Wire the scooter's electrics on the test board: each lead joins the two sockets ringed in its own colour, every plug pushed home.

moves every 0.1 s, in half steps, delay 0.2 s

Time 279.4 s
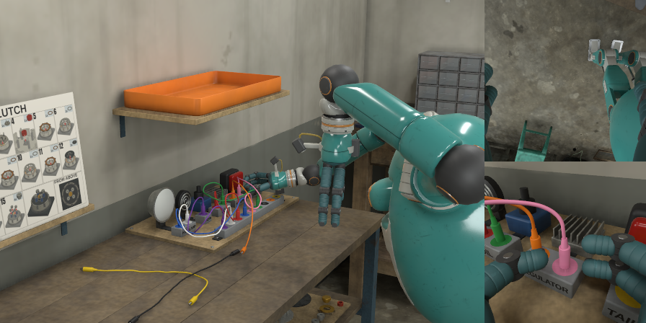C516 R503669798401514502502497600027t500477629i512521631m488522630e619615776 L545609561499600500527500596126t500575645i512426647m488426647e587577505

R514492499
hold
hold
hold
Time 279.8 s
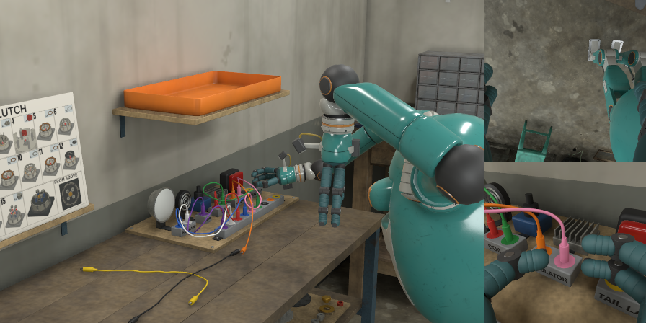C516 R508665797401514502501497600026t500478629i512521631m488521630e621611777 L545609561499600500527500596126t500575645i512426647m488426647e587577505

R488506501498500498500
R476512503496500496500
R468516502496500494500
R466516502496500492500
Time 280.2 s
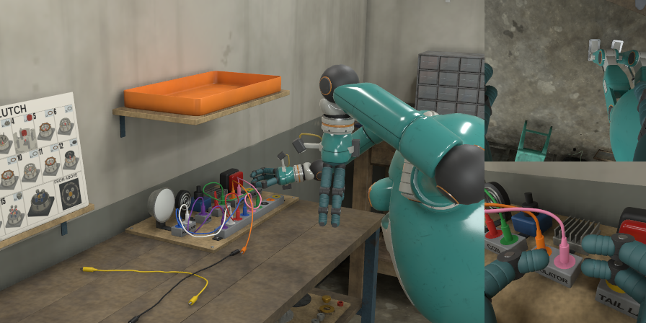C516 R505667798401515501501498600026t500478629i512521631m488521630e619613776 L545609561499600500527500596126t500575645i512426647m488426647e587577505

R470514500496500492500
R474510501
R476506501500500498500
R482506501
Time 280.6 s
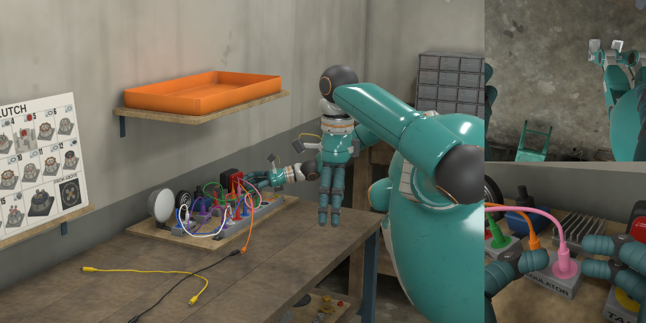C516 R498670798402520501501500600026t500478629i512521631m488521630e613615775 L545609561499600500527500596126t500575645i512426647m488426647e587577505

R490502501
hold
R500500500
hold
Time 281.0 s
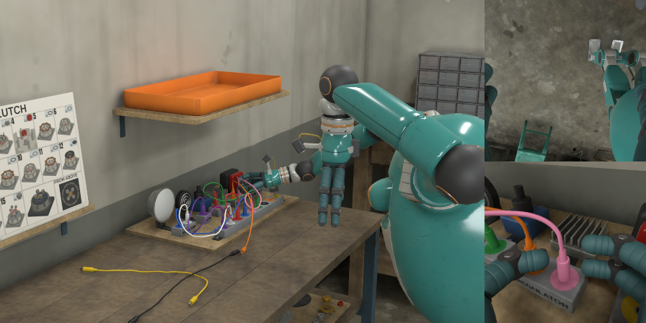C516 R496670798402520501501500600026t500478629i512521631m488521630e610616774 L545609561499600500527500596126t500575645i512426647m488426647e587577505

Rt500504500i500496500m500496500
Ri500495500m500495500
Rt500504500i500495500m500495500
Rt500503500i500495500m500495500
Rt500503500i500495500m500495500
Rt500503500i500495500m500495500
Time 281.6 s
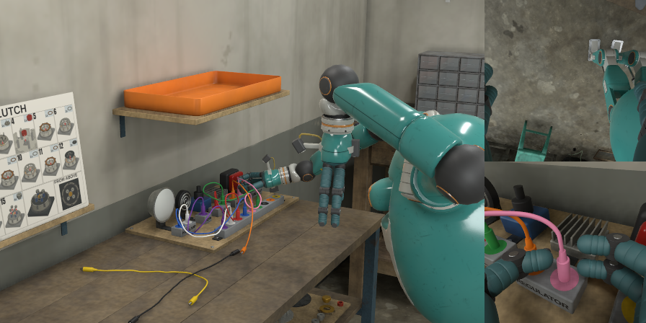C516 R496670798402520501501500600017t500482629i512517631m488516630e610617774 L545609561500600500527500596126t500575645i512426647m488426647e587577505

Rt500503500i500495500m500495500
Rt500503500i500495500m500495500
Rt500504500i500495500m500495500
Rt500504500i500495500m500495500
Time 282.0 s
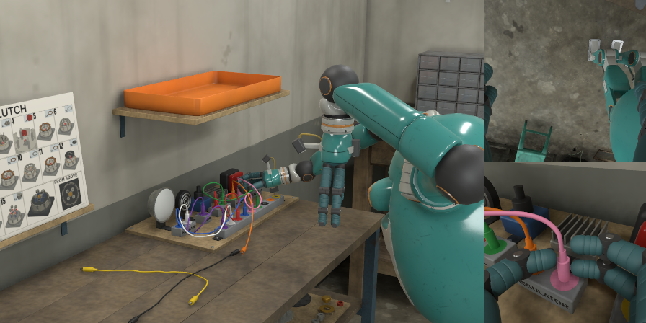C516 R496670798402520501501500600008t500485629i512511631m488510630e610617774 L545609561500600500527500596126t500575645i512426647m488426647e587577505

Rt500500499i500500499m500499500
Rt500508494i500495496m500493495
Rt500515488i500490492m500487491
Rt500521484i500485490m500482488
